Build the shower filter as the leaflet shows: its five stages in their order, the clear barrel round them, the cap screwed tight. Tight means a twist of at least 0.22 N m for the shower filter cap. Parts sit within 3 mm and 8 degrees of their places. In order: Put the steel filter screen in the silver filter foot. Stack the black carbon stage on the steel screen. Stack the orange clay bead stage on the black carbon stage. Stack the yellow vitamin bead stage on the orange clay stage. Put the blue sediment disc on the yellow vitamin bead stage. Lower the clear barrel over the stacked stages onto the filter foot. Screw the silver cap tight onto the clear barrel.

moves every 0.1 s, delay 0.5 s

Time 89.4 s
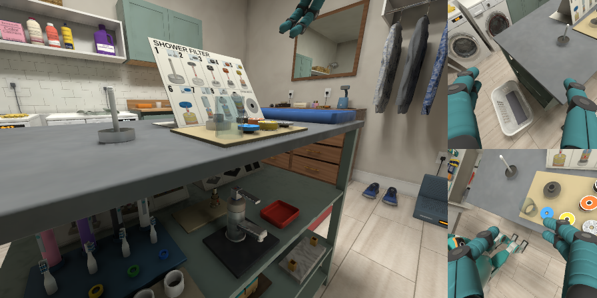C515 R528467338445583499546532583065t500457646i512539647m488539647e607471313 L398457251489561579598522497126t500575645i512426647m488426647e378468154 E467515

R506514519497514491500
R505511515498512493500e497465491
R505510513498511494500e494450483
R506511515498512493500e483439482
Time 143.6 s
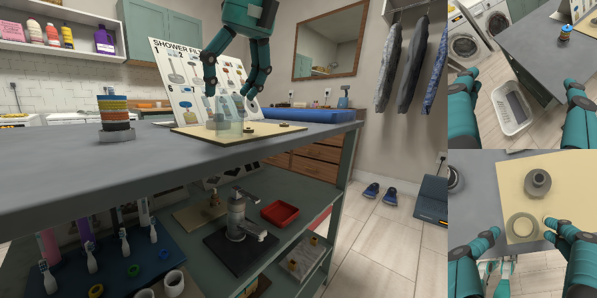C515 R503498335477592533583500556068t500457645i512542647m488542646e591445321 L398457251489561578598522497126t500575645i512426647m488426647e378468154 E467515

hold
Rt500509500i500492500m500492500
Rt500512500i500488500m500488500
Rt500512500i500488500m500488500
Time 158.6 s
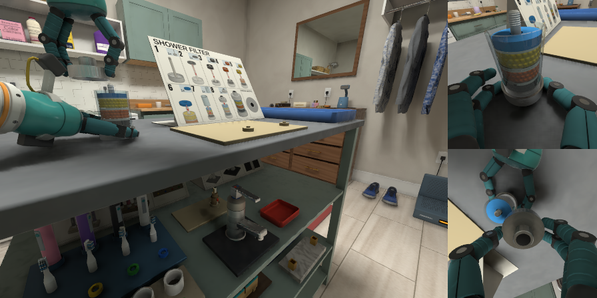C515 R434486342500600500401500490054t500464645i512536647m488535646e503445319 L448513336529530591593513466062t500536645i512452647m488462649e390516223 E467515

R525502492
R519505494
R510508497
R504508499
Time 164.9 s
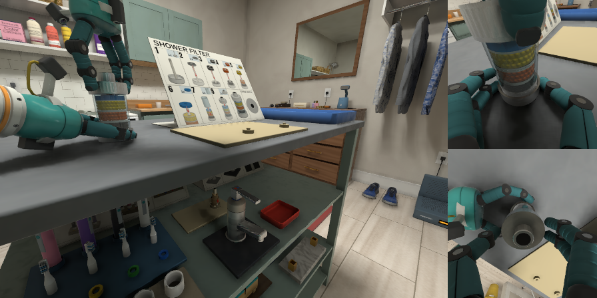C515 R445494338500600500480500598068t500457645i512542647m488542647e517446327 L448514336529530591593513466060t500533645i512452647m488459649e390516222 E467515

R500500501500443499500
R500499500500443500500
R500501500500445500500e499503501
R500500501500444500500
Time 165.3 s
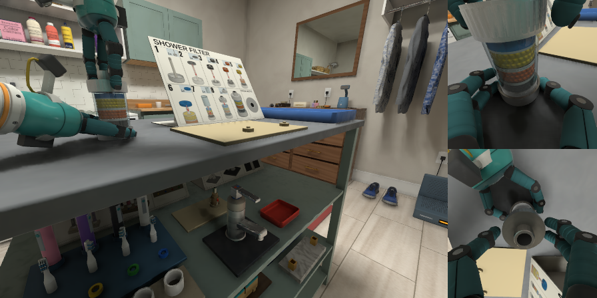C515 R445493338500600501415499552068t500457645i512542647m488542647e518447328 L448514336529530591593513466060t500533645i512452647m488459649e390516223 E467515

R500500501500444500500
R500500500501444500500e499503501
R499500500501444500500
R499500500500444500500e498499500
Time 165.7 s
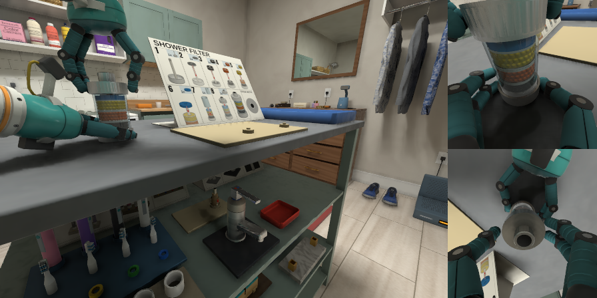C515 R445494339500600500404500472068t500457645i512542647m488542647e517449328 L448514336529530591593513466060t500533645i512452647m488459649e390516222 E467515

R499499500500444500500 Le499496499
R500500500500444500500
R500500499501444500500
R500502499501443499500
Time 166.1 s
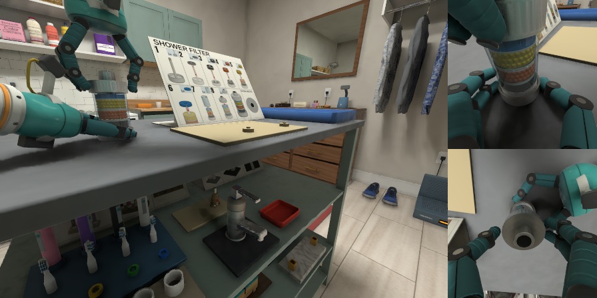C515 R445493339500600501456500410068t500457645i512542647m488542647e517449328 L448513336529530591593513466060t500533645i512452647m488459649e390516223 E467515

R499500500500444500500
R499500500500444500500
R500500500500448500500e500501500
R500500499500467500500
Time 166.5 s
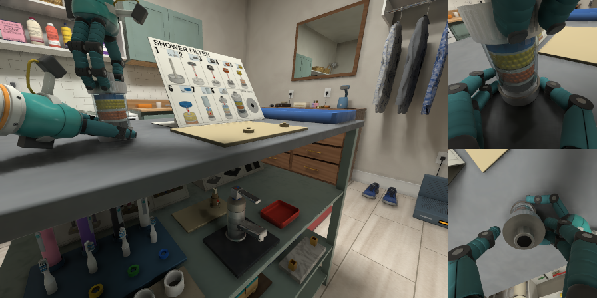C515 R445493339500600500536500407068t500457645i512542647m488542647e517450328 L448514336529530591593513466060t500533645i512452647m488459649e390516222 E467515

R500500500500488500500
R500500500
hold
Rt500504500i500496500m500496500
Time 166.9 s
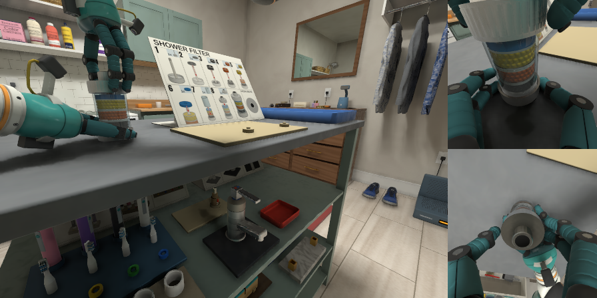C515 R444493339500600500592500461068t500457645i512542647m488542647e516452328 L448514336529530591593513466060t500533645i512452647m488459649e390515222 E467515

R500498500t500512500i500489500m500489500
R500497500t500507500i500495500m500495500
R500498500500501500500t500500501i500498500m500498500
R500499500500502500500t500508499i500494499m500495499
R500499500500505500500t500519496i500486498m500487498
R500499500500511500500t500528492i500480496m500480496
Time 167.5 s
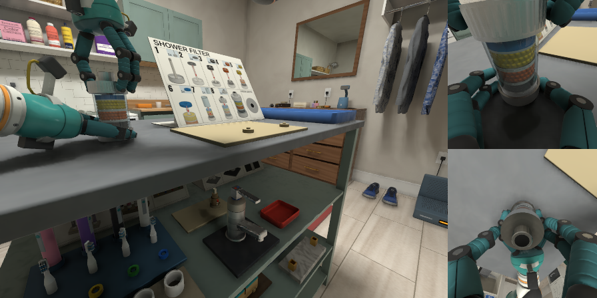C515 R444493339500600500596500471064t500459645i512540647m488540647e516452328 L448514336529530591593513466060t500533645i512452647m488459649e390516222 E467515

R500499500500528500500i500480496
R500499500500545500500t500527492i500478495m500479495e502495499
R500499501500553500500
R501499501500556500500
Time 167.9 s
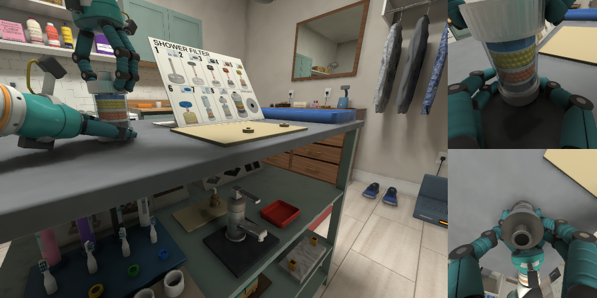C515 R444493339500600500595500469057t500462646i512537647m488536646e516452328 L448514336529530591593512466060t500533645i512452647m488459649e390516222 E467515

R501502500500557500500
R501498500500556500500e503495500
R501499500500555500500
R501499500500556500500
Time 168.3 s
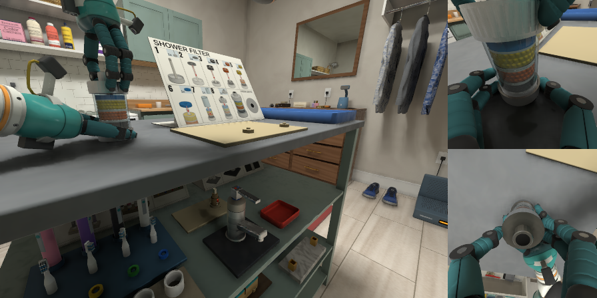C515 R444494339500600500570500429055t500464645i512536647m488536646e516451327 L448515336529529591593513466060t500533645i512452647m488459649e390515222 E467515

R500498499500556500500
R500499499500556500500
R500499499500555500500e502495500
R500499499500555501500
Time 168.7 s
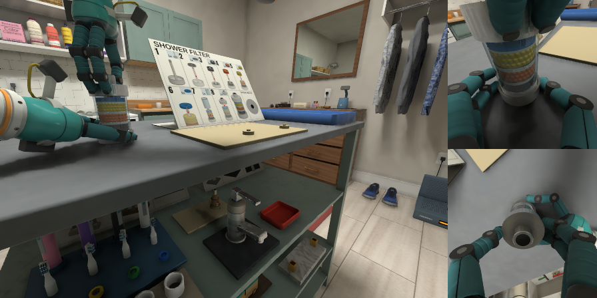C515 R445493339500600500495500400055t500464645i512536647m488536646e517450328 L448514336529530591593513466060t500533645i512452647m488459649e390516222 E467515

R500499499500555501500
R500499500500556501500e501497500
R500499500499556501500
R500499499499555501500e501495500
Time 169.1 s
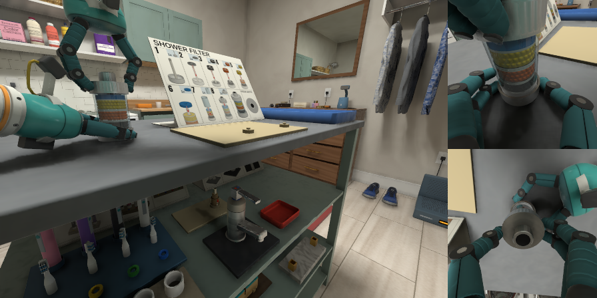C515 R445493339501600501423501436055t500464645i512536647m488536646e517449327 L448514336529530591593513466060t500533645i512452647m488459649e390516222 E467515

R500500499500555501500
R499498500500556501500
R500500500500556500500e501495499 Le499501500
R500499500500555500500
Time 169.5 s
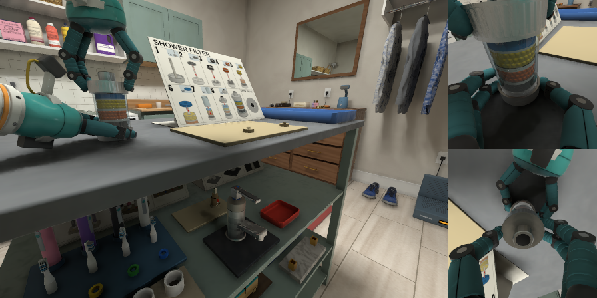C515 R445493339501600501401500512055t500464645i512536647m488536646e517448327 L448514336529530591593513466060t500533645i512452647m488459649e390515222 E467515

R500498500501555501500
R500498500501556501500
R500499501500556500500e500494498
R499499501500556500500
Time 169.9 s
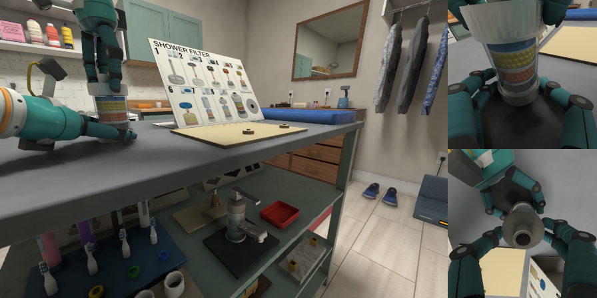C515 R445494338500600500441500581055t500464645i512536647m488536646e517447327 L448515336529530591593513466060t500533645i512452647m488459649e390516222 E467515

R499499500501556500500
R500499500501556500500e502494498
R500499500500555501500
R500498500500552501500
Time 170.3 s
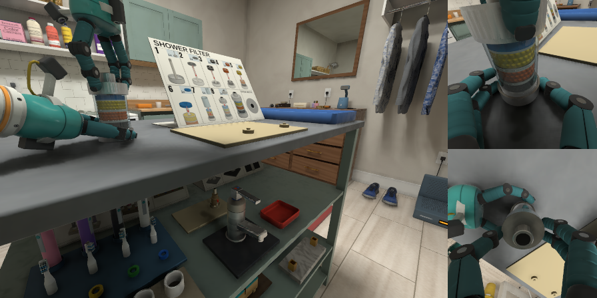C515 R444494338500600500519500598055t500464645i512536647m488536646e517445326 L448514336529530591593513466060t500533645i512452647m488459649e390516222 E467515

R500499500500533500500
R500499500
R500499500500502500500
hold
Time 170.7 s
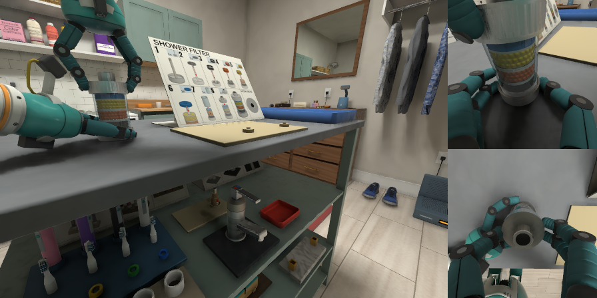C515 R444493339500600500584500554055t500464645i512536647m488536646e517442326 L448514336529530591593513466060t500533645i512452647m488459649e389515223 E467515

Rt500520495i500483497m500484497
Rt500507499i500494499m500495499
R500499500500499500500t500499500i500501500m500501500
R500499500500497500500t500498500i500502500m500502500
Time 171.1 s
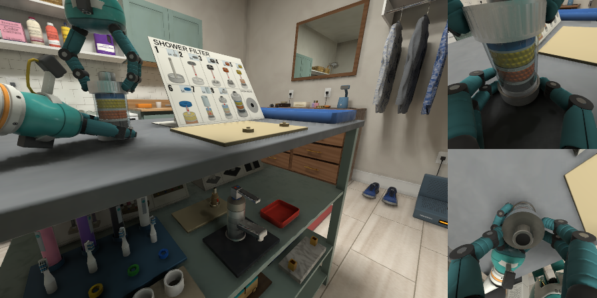C515 R444493339500600500599500517055t500464645i512536647m488536646e517442326 L448514336529530591593513466060t500533645i512452647m488459649e389515223 E467515

R500499499500492500500t500497500i500503500m500503500
R500499499500475500500t500497500i500504500m500504500e500500500
R500500499500456500500t500495500i500504500m500505500
R501501500500446500500t500497500i500502500m500503500
R501501500500444500500e501502501
R500500500500443500500
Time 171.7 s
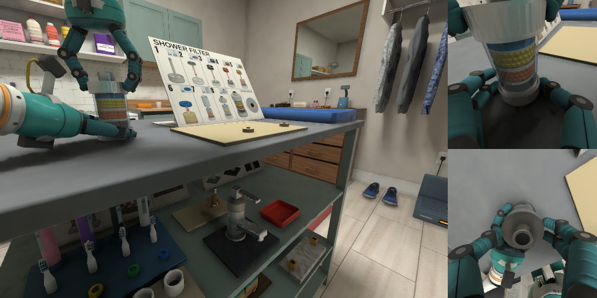C515 R444493339500600500597500522060t500461645i512539647m488538646e517442326 L448514336529530591593513466060t500533645i512452647m488459649e389515223 E467515

R500500499501444500500
R501500500501444500500
R501500501500444500500
R500500500500444499500e499503500
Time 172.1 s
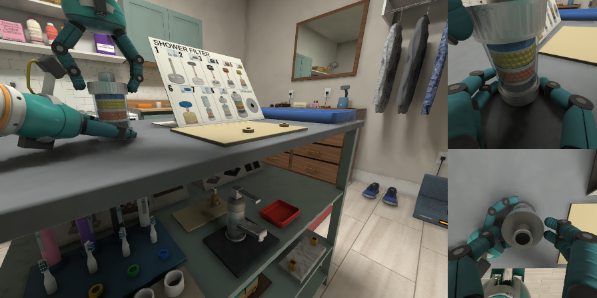C515 R444493339500600500558500581067t500457645i512542647m488542646e517443326 L448514336529530591593513466060t500533645i512452647m488459649e389515223 E467515

R500500500500445499500
R500499500500444500500
R501501500500444500500e502503501
R501500500500445500500
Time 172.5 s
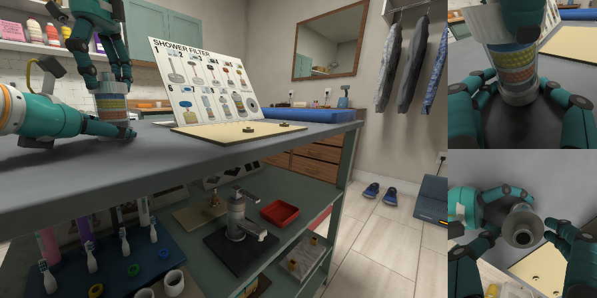C515 R444493339500600500479500598067t500457645i512542647m488542646e518446327 L448514336529530591593513466060t500533645i512452647m488459649e389515223 E467515

R500499501500444500500
R500500501500444500500e499502500
R500501501500444500500
R500500500500444500500
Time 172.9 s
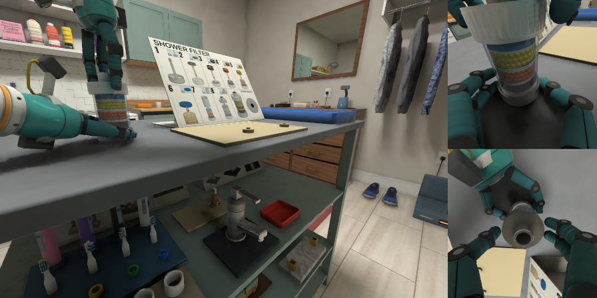C515 R445493338500600500414500551067t500457645i512542647m488542646e517447327 L448514336529530591593513466060t500533645i512452647m488459649e389515223 E467515

R500501500501444500500
R499500500501445500500e499501500
R499500500500444500500
R499499500500444500500
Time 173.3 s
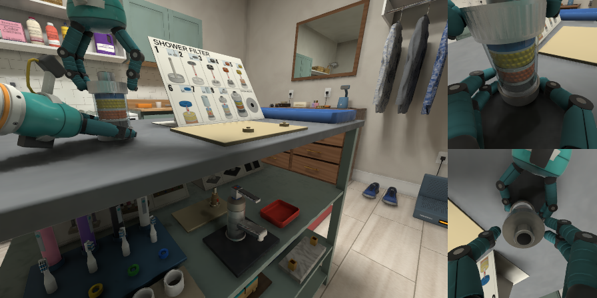C515 R445493339500600500404500472067t500457645i512542647m488542646e517448328 L448514336529530591593513466060t500533645i512452647m488459649e389515223 E467515

R500500500500444500500e498500500
R500500500501444499500
R500500500501444500500
R500501499500444500500
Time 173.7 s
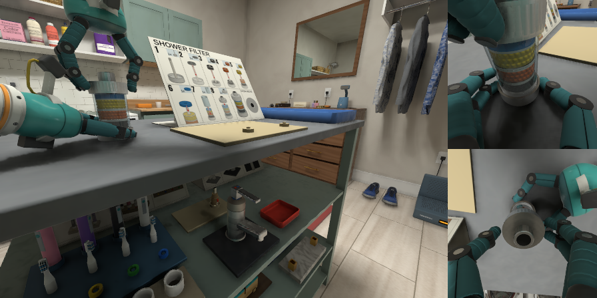C515 R444493339500600500456500410067t500457645i512542647m488542646e517449328 L448514336529530591593513466060t500533645i512452647m488459649e389515223 E467515

R500500500500444500500e500501500
R499500500500444500500
R499500500500448500500
R500501500500467500500
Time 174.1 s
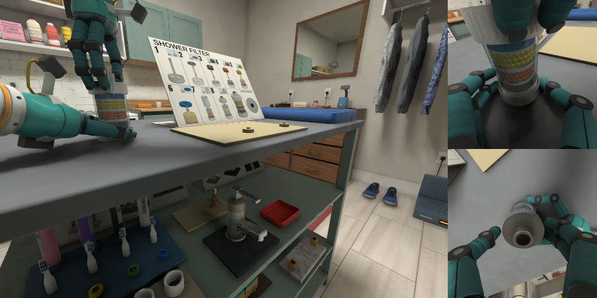C515 R444493339500600501536501407067t500457645i512542647m488542646e516451328 L448514336529530591593513466060t500533645i512452647m488459649e389515223 E467515

R500499500501487500500
hold
hold
R500500500500501500500t500504500i500496500m500496500
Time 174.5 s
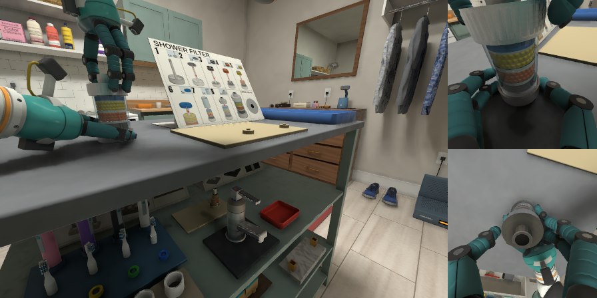C515 R444494339500600500592500461067t500457645i512542647m488542646e516452328 L448515336529530591593513466060t500533645i512452647m488459649e390516222 E467515

Rt500511500i500489500m500489500
R500500499500501500500t500507500i500495500m500495500
R500500499500502500500t500501500m500499500
R500500500500505500500t500509499i500494499m500493499
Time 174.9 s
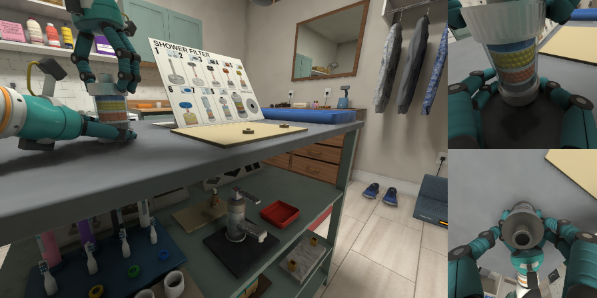C515 R444494339500600501596500472067t500457645i512542647m488542646e516452328 L448515336529530591593513466060t500533645i512452647m488459649e390516222 E467515

R500500501499511500500t500519496i500486498m500485498
R500500500499528500500t500527493i500479496m500479496e501497500
R500500500500546500500 Le500503500
R501499500500554500500t500526492i500479495m500478495
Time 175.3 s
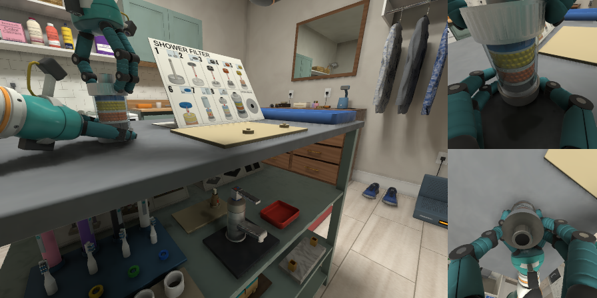C515 R444494339500600501595500470058t500462646i512537647m488538647e516452328 L448515336529530591593513466060t500533645i512452647m488459649e390516222 E467515

R500499500500556500500
R501502501500556500500
R500499500500556500500
R500499500500556500500
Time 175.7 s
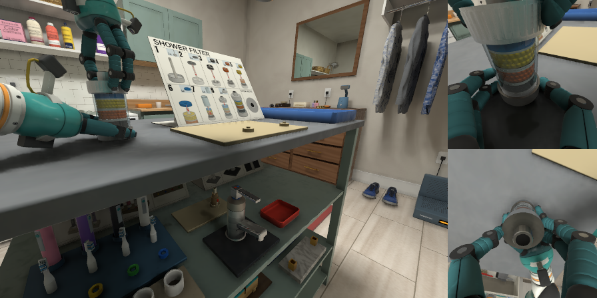C515 R444492339500600500577500436055t500464645i512536647m488536647e516450328 L448513336529530591593513466060t500532645i512452647m488459649e389515223 E467515

R500499500500555500500e501495499
R500499500500555500500
R501499499500556501500
R501500499500556501500
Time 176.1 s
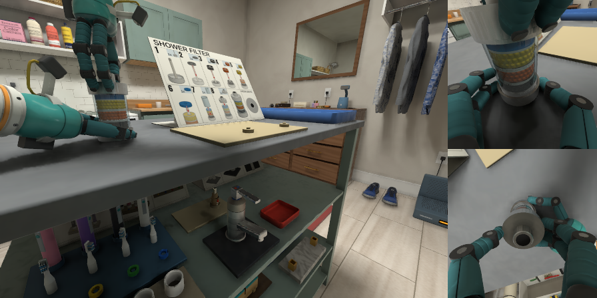C515 R444493339500600500505500400055t500464645i512536647m488536646e516450328 L448514336529530591593513466060t500532645i512452647m488459649e390516222 E467515

R500499499500555501500e501496500
R500499499499556500500
R500499499499556500500
R500499500500555501500e501495500
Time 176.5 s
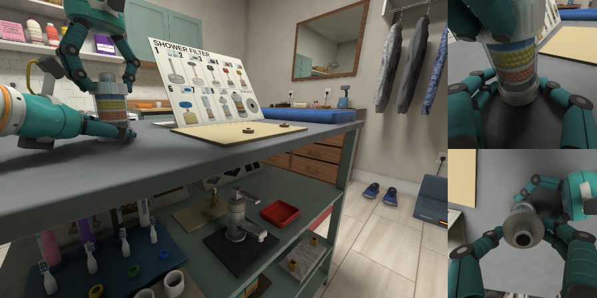C515 R445493339500600501430501428055t500464645i512536647m488536646e517449328 L448514336529530591593513466060t500532645i512452647m488459649e390516222 E467515

R500499500500556501500
R500499499500556501500
R499501499500556501500e501496499 Le499501500
R499499500500556501500
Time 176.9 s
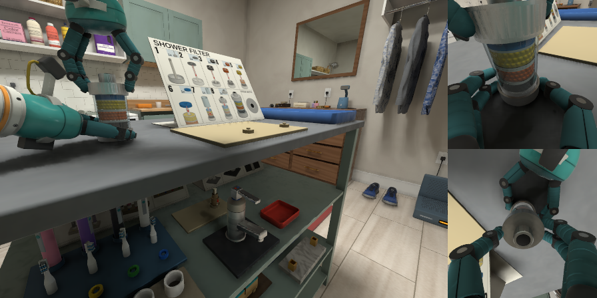C515 R445494339501600500400501501055t500465645i512536647m488536646e517449327 L448514336529530591593513466060t500532645i512452647m488459649e390516222 E467515

R500499501500556500500
R500499501501556500500
R500499500501556500500e502493498
R500499500501556501500
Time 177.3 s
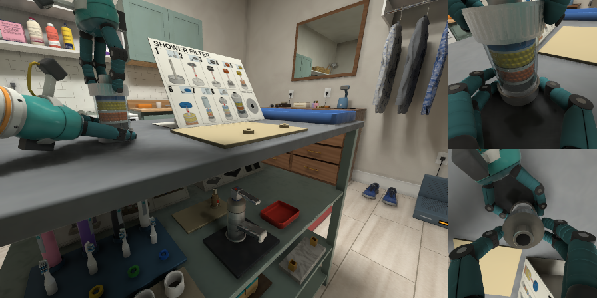C515 R444494338500600500433500574055t500465645i512536647m488536646e517447327 L448515336529530591593513466060t500532645i512452647m488459649e390516222 E467515

R500499500500556501500
R500499500500556500500
R500499501500556500500e500494498
R500499500500556500500
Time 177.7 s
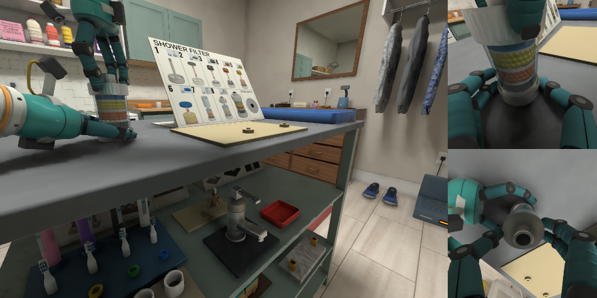C515 R444493338501600500508500600055t500465645i512536647m488536646e517445326 L448514336529530591593513466060t500532645i512452647m488459649e390515223 E467515

R500499500500552500500
R500500500500533500500
R500499500
R500499500500502500500
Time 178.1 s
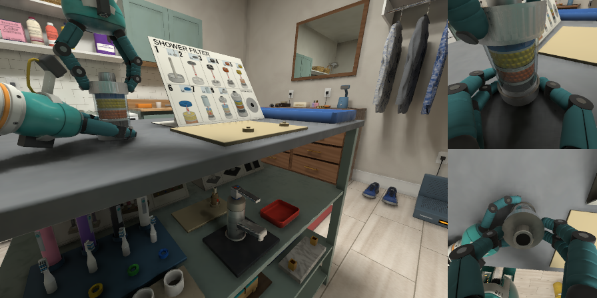C515 R444493339500600500579500561055t500464645i512536647m488536646e517443326 L448514336529530591593513466060t500532645i512452647m488459649e390515222 E467515

hold
R500499499
Rt500520496i500484497m500483497
Rt500507499i500494499m500494499
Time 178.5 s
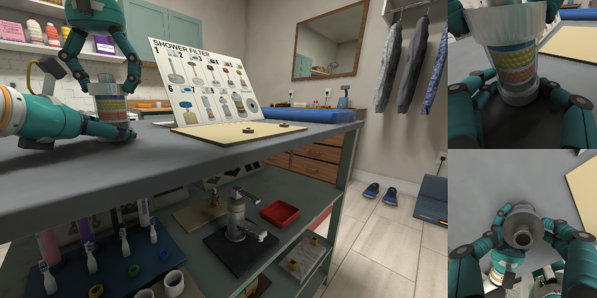C515 R444494339500600500599500516055t500464645i512536647m488536646e517442326 L448514336529530591593513466060t500532645i512452647m488459649e390515222 E467515

R500499500500499500500t500499500i500501500m500501500
R500499500500497500500t500498500i500502500m500502500
R500499500500492500500t500498500i500503500m500503500
R501500500500474500500t500497500i500504500m500504500e502499500
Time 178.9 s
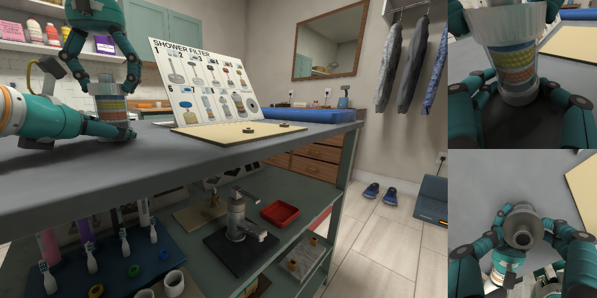C515 R444494339500600500599500516055t500464645i512536647m488536646e517443326 L448514336529530591593513466060t500532645i512452647m488459649e390515222 E467515

R501501500500455500500t500495500i500504500m500505500
R500500499500446500500t500496500m500502500
R500500499500445500500t500498500
R500500500500445500500e502504501
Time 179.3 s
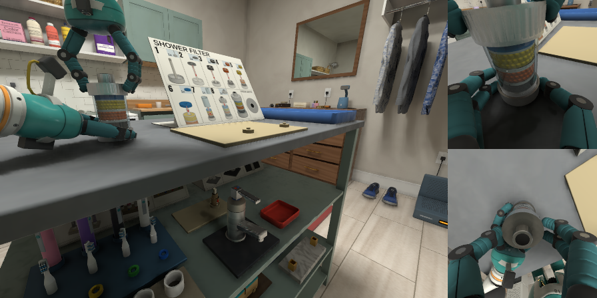C515 R444493339500600500598500521060t500461645i512538647m488539647e517443326 L448514336529530591593513466060t500532645i512452647m488459649e390515222 E467515

R501501500500444500500
R501500500501444500500
R501500500500444500500e500502501
R500500500500444500500
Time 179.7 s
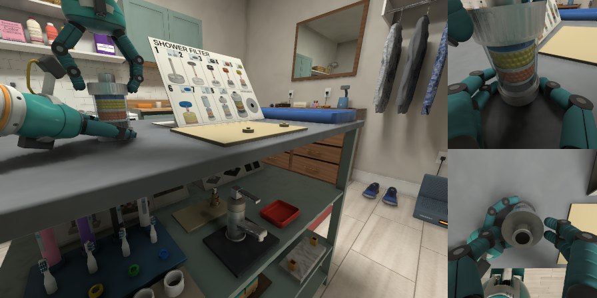C515 R444493338500600500559500581068t500457645i512542647m488542647e517444326 L448514336529530591593513466060t500532645i512452647m488459649e390515223 E467515

R500500500500444500500
R501501500500444500500
R500499501500444500500e499503500
R500500501500444500500
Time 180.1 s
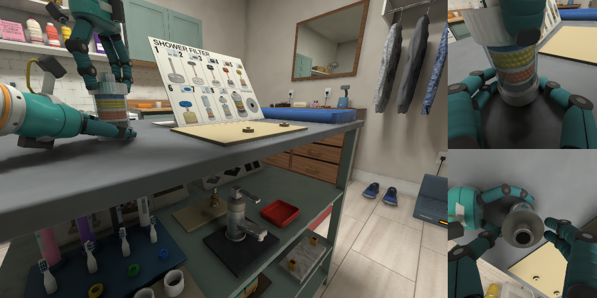C515 R445493338500600500480500598068t500457645i512542647m488542647e517446327 L448514336529530591593513466060t500532645i512452647m488459649e390515222 E467515

R500500500500444500500
R500501500500444500500e500501501
R500500500501444500500
R500499501501444500500
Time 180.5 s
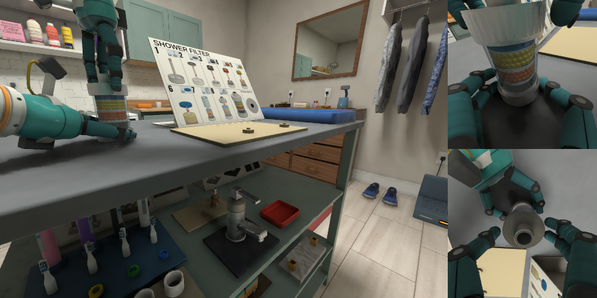C515 R445493339500600500415500552068t500457645i512542647m488542647e517448327 L448514336529530591593513466060t500532645i512452647m488459649e390516222 E467515

R500500500500444500500
R500500500500444499500e499500500
R499500500500443500500
R499499500500443500500
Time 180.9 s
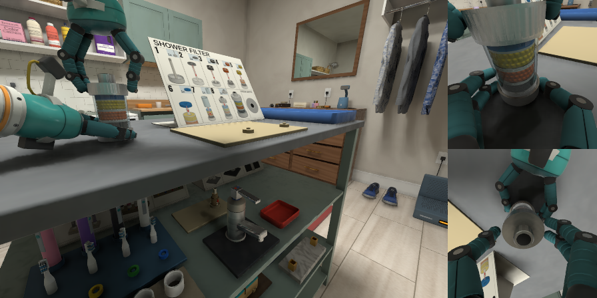C515 R445493339500600500404500472068t500457645i512542647m488542647e517448328 L448514336529530591593513466060t500532645i512452647m488459649e390515223 E467515

R500500500501444500500
R500501500501444500500e500500500
R500500500500444500500
R499499500500444500500
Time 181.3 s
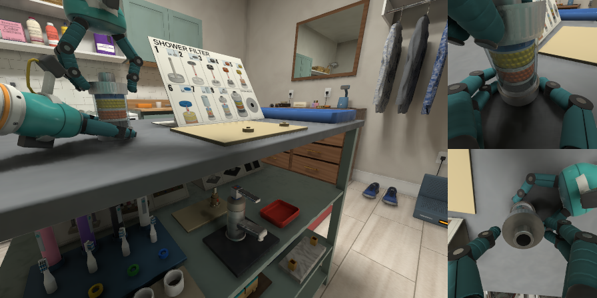C515 R444493339500600500455500411068t500457645i512542647m488542647e517449328 L448513336529530591593513466060t500532645i512452647m488459649e389515223 E467515

R500503500500445499500
R499499500501444500500
R499499499500447500500e500500500
R500500499500467500500
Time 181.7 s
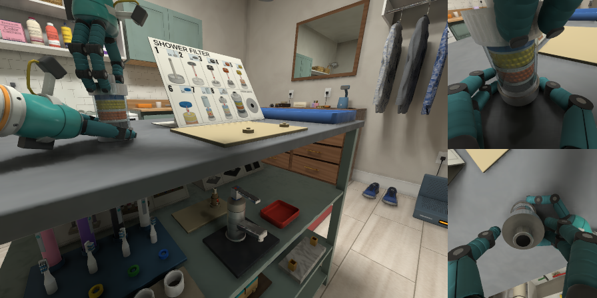C515 R444494339500600500536501407068t500457645i512542647m488542647e517451328 L448515336529529591593513466060t500532645i512452647m488459649e390516222 E467515

hold
hold
R500501500500500500500
hold
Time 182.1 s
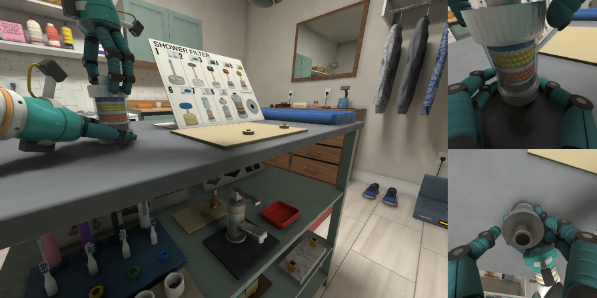C515 R444493339500600500592500461068t500457645i512542647m488542647e516452328 L448514336529530591593513466060t500532645i512452647m488459649e390516222 E467515

R500501500t500504500i500496500m500496500
Rt500511500i500489500m500488500
R500502501500501500500t500507500i500495500m500495500
Rt500501500i500498500m500499500
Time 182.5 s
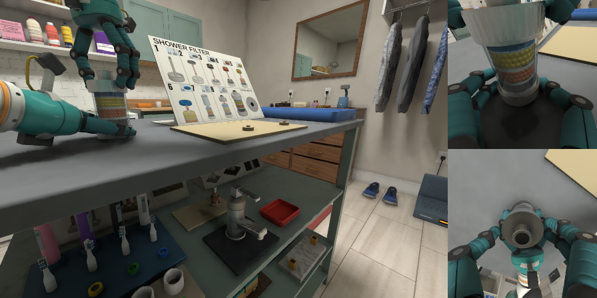C515 R444492339500600500596500472068t500457645i512542647m488542647e516451328 L448513336529530591593513466060t500532645i512452647m488459649e389515223 E467515

R500501500500502500500t500508499i500494499m500494499
R500501500500505500500t500518497i500486498m500485498
R500501500500511500500t500527493i500479496m500479496
R500501501500528500500m500479496
R500501501500544500500t500527492i500479495m500478495
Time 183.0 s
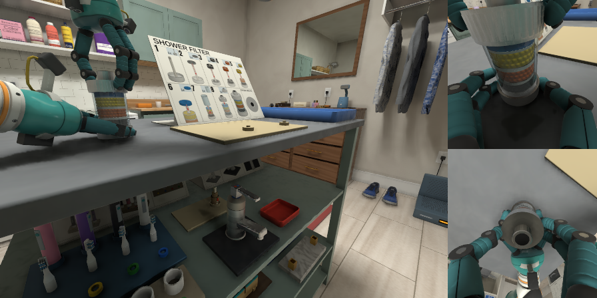C515 R444492339500600500596500471058t500462646i512537647m488537647e516451328 L448513336529530591593513466060t500532645i512452647m488459649e389515223 E467515

R500501500500552500500e501495499
R501501500500553500500
R501500500500554500500
R501502500499555500500
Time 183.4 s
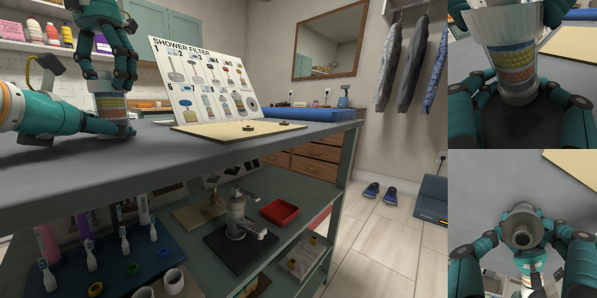C515 R444493339500600500591500459055t500464645i512535647m488536646e516451328 L448513336529530591593513466060t500532645i512452647m488459649e389515223 E467515

R500500500500554500500
R500500500500553500500e502495500
R500500500500554500500
R501500500500554501500
